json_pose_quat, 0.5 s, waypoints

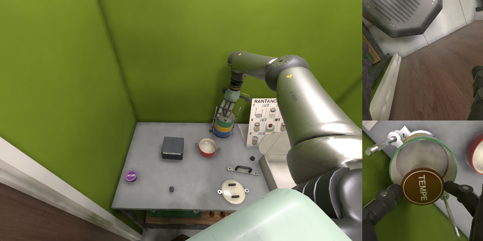R 608 -552 1020, -2 3 -100, -52 86 4, 54, tips 0 -36 145, 23 86 142, 0 35 147, -23 83 143. L 163 196 815, -22 0 -98, -56 82 12, 126, tips 0 76 145, 23 -74 147, 0 -74 147, -23 -74 147. Base. Head -24 46. Camera 127 -35 1602, 63 -28 -72, -41 -91 0
{"right": {"position": [0.608, -0.552, 1.020], "rotation": [0.005, 0.268, -0.963, -0.018], "gripper": 0.054, "thumb": [0.000, -0.036, 0.145], "index": [0.023, 0.086, 0.142], "middle": [0.000, 0.035, 0.147], "ring": [-0.023, 0.083, 0.143]}, "left": {"position": [0.163, 0.196, 0.815], "rotation": [0.105, 0.299, -0.948, -0.031], "gripper": 0.126, "thumb": [0.000, 0.076, 0.145], "index": [0.023, -0.074, 0.147], "middle": [0.000, -0.074, 0.147], "ring": [-0.023, -0.074, 0.147]}, "base": [0.000, 0.000, 0.000], "head": [-0.422, 0.800]}

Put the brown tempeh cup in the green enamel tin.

{"right": {"position": [0.607, -0.551, 0.977], "gripper": 0.039, "thumb": [0.000, -0.031, 0.144], "index": [0.023, 0.091, 0.138], "middle": [0.000, 0.026, 0.145]}, "head": [-0.420, 0.800]}
